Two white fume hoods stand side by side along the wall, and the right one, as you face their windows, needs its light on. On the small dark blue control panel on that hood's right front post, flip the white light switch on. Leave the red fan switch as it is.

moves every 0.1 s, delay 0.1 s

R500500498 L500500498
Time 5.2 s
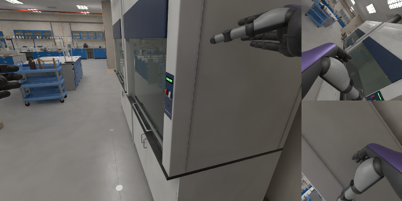C521 R572492400438515577573474563168t526482716i537682718m507683719r478684713l451681680e683569327 L394524363585505552553495415168t526518716i537318718m507317719r478316713l451319680e347637265

L500498498t512493502i500494498m500498500
Lt564454501i503474488m500484498r499493498l499499499
Lt600402476i506451471m500460492r498479493l495492495
Lt584361440i509443458m501441479r494449475l489482487
Lt512355419i507460468m501439465r493450471l483468473
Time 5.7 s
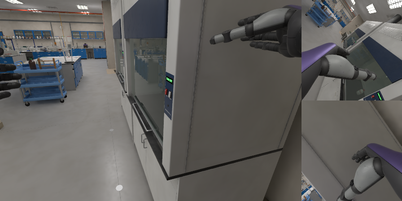C521 R572492400438515577573474563168t526481716i537682718m507683719r478684713l451681680e683569327 L394524363585504553553495415136t618446705i541283701m507285714r476299708l448317679e347637265

Lt466399439m501467477r494461470l484472474
Lt467456475i501492491m500483485r497484486l490484484
Lt484491498i501495494m500497497
Lt495509513i502512511m500539526r501522518l499501500
Lt486520523i504529523m500640530r506606537l505547527
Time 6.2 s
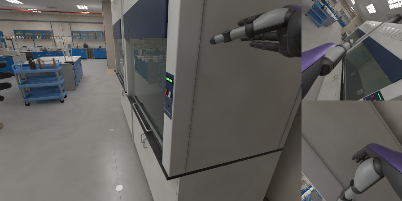C521 R572492400438515577573474563168t526482716i537682718m507683719r478684713l451681680e683569327 L394524363585504552553495415051t603323635i547254677m508238685r469251676l431288654e347637265

Lt471529526i505534525m501683460r512671485l521620514
Lt455528519i502536521m502632397r511645410l528637453
Lt458510506i501520510m501545408r507565397l519584415
Lt471506498i499512506l512522439
Lt490510492i499506502m500499491l504498477
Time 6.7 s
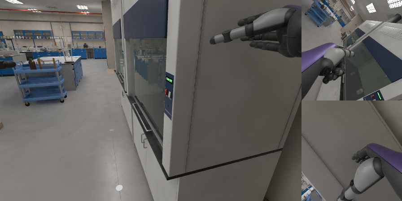C521 R572492400438515577573474563168t526481716i537682718m507683719r478684713l451681680e683569327 L394524363585504552552495415000t557347673i551303710m509430617r483435611l460436608e347637265

L501499499t503514502r500499496l501498493
L506502500t500505500
L514506501501501501500t499503498
L524512503501503502500
L533517506501504503500
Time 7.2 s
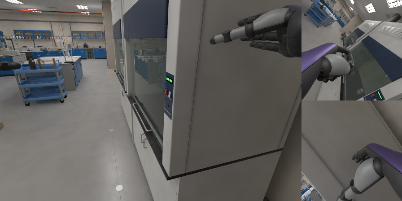C521 R572492400438515577573474563168t526481716i537682718m507683719r478684713l451681680e683569328 L398526364586505551551497414000t558363665i550308712m509430612r482434603l461434596e349638265

L538520508501504504500
L542521508501504504500
L543522508501504504500
L544522509502504504500e527517502
L544522509501504504500e527515502
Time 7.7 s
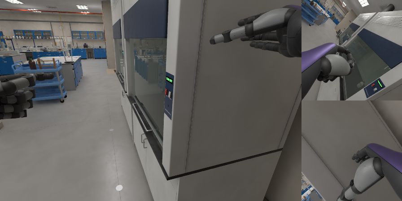C521 R572492400439515577573474563168t526482716i537682718m507683719r478684713l451681680e683569328 L420539369589512544544502410000t558363665i550308712m509430612r482434603l461434596e357645265

L544522509501504504500e524513502
L544521509501504504500
L544521510501504504500e515507501
R501498498 L544519510501504504500e498500498
L544519510501504504500e498499501
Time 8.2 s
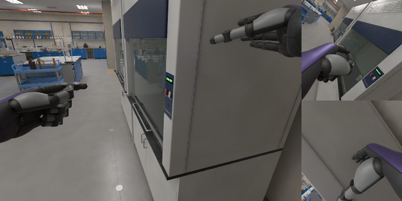C521 R572492400439515577573474563168t526481716i537682718m507683719r478684713l451681680e683569328 L445551375591518537536508407000t558363665i550308712m509430612r482434603l461434596e369651266

L543519510501504504500e511502505
L545518510501504504500e504497506
L545517512501503504500e497492508
L544517511501503504500e506495511
L544515511501504504500e502490514
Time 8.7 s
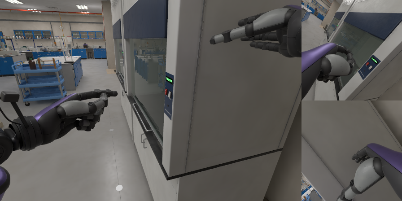C521 R572492400438515577573474563168t526481716i537682718m507683719r478684713l451681680e683569328 L470563381592525529527513404000t558363665i550308712m509430612r482434603l461434596e369649269

L545514512501504504500e499486516
L545513513501503504500e495481519
L545512513501503504500e499480521
L542509512502503504500e501479522
L539506511501502503500e500477522
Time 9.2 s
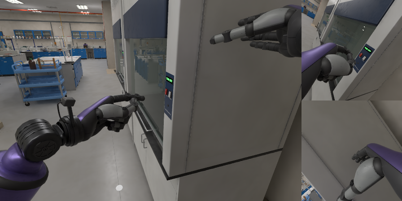C521 R572492400439515577573474563168t526481716i537682718m507683719r478684713l451681680e683569328 L495571388592532521516517403000t558363665i550308712m509430612r482434603l461434596e369641279

L533504510501501503500e500477520
L526501508501501503500e497477518
L519500506501501502500e497481514
L513499505e502489509
L507499502
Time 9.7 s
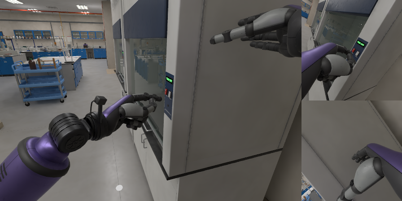C521 R572492400438515577573474563168t526481716i537682718m507683719r478684713l451681680e683569328 L511574393592537517510519402000t558363665i550308712m509430612r482434603l461434596e369629289

L503499499
hold
L500498499
L500499499500500501500
L501499499
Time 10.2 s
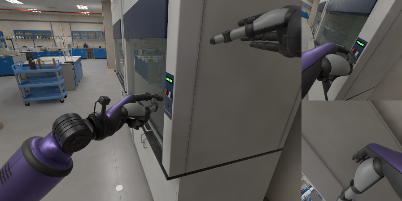C521 R572492400438515577573474563168t526481716i537682718m507683719r478684713l451681680e683569327 L512574394591536518511520403000t558363665i550308712m509430612r482434603l461434596e371629290

hold
L503499498
L505499498
L507499498
L507499498
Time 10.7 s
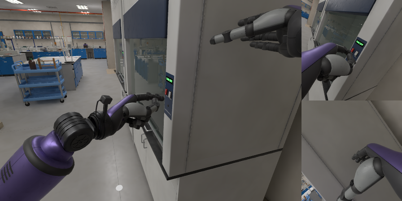C521 R572492400438515577573474563168t526481716i537682718m507683719r478684713l451681680e683569327 L513573394591537518511520403000t558363665i550308712m509430612r482434603l461434596e371628291

L506499499
L505499499
L506499499
L506499500
L506499500
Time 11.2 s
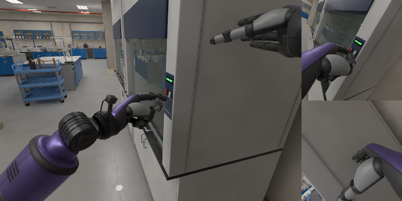C521 R572492400438515577573474563168t526481716i537682718m507683719r478684713l451681680e683569327 L516573394591537517511519402000t558363665i550308712m509430612r482434603l461434596e374628292

L506499500
L506499500
L506499500
L507500499
L508500500i501499500
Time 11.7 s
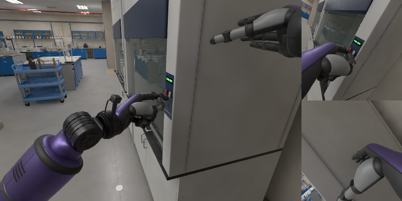C521 R572492400438515577573474563168t526481716i537682718m507683719r478684713l451681680e683569327 L519573395591537519512520403000t558363665i549308712m509430612r482434603l461434596e377628293

L510500500
R502500499 L500500498500501500500i502499500
L498500497500502501500
hold
hold
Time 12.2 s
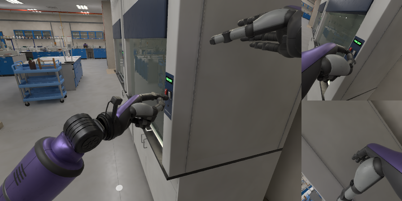C521 R572492400438515577573474563168t526481716i537682718m507683719r478684713l451681680e683569327 L519573395591536519513520403000t558363665i551307712m509430612r482434603l461434596e378630292

R501499498
hold
L498499497
L490499494500501500500i499500500
L479499489
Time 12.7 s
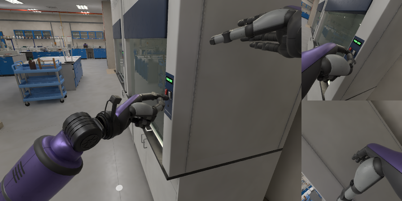C521 R572492400438515577573474563168t526481716i537682718m507683719r478684713l451681680e683569327 L518573394591537518512520403000t558363665i551308712m509430612r482434603l461434596e377629293

L468500483
L462499477e461499480
L459499473e456497476
L459499471e457496474
L464500472e461495474
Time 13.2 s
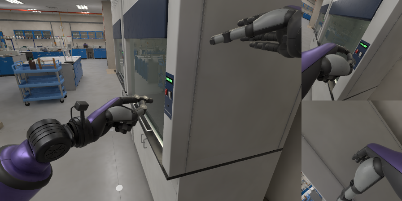C521 R572492400438515577573474564168t526481716i537682718m507683719r478684713l451681680e683569327 L498573384591536520513520403000t558363665i550308712m509430612r482434603l461434596e361631283

L471500476
L480500481
L489500487
L496500494
hold
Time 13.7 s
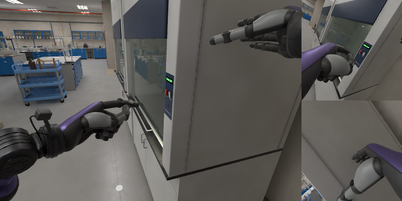C521 R572493400438515577573474563168t526481716i537682718m507683719r478684713l451681680e683569327 L485573375591536519512520403000t558363665i550308712m509430612r482434603l461434596e347631271

hold
hold
hold
hold
L502499497
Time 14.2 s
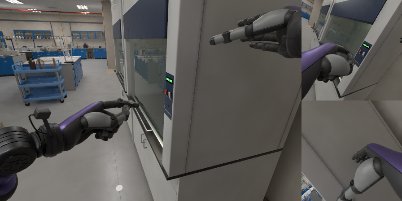C521 R572493400438515577573474563168t526481716i537682718m507683719r478684713l451681680e683569327 L485573375591537518511520403000t558363665i550308712m509430612r482434603l461434596e345630271

hold
L501499497
hold
hold
hold
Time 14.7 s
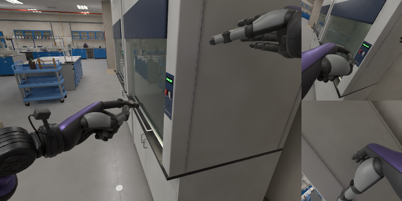C521 R572493401438515577573474563168t526481716i537682718m507683719r478684713l451681680e683569327 L485573374591537518511520403000t558363665i550308712m509430612r482434603l461434596e346630271

hold
hold
hold
hold
hold
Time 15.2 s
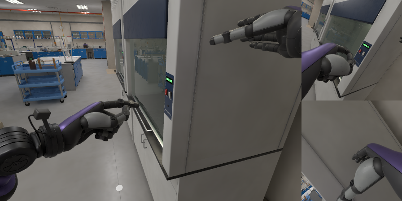C521 R572493401438515577573474563168t526481716i537682718m507683719r478684713l451681680e683569327 L485573374591537518511520403000t558363665i550308712m509430612r482434603l461434596e345630271

hold
hold
hold
hold
hold
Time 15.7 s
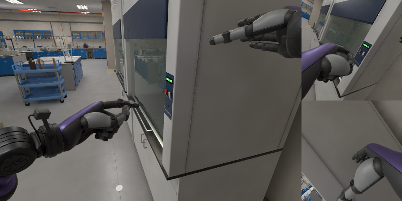C521 R572493401438515577573474563168t526481716i537682718m507683719r478684713l451681680e683569327 L485573374591537518511520403000t558363665i550308712m509430612r482434603l461434596e345630271

hold
hold
hold
hold
hold
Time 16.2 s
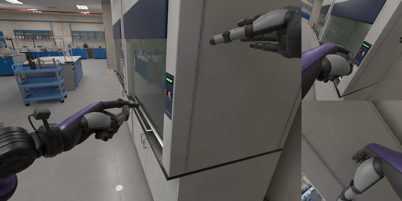C521 R572493401438515577573474563168t526481716i537682718m507683719r478684713l451681680e683569327 L485573374591537518511520403000t558363665i550308712m509430612r482434603l461434596e345630271

done
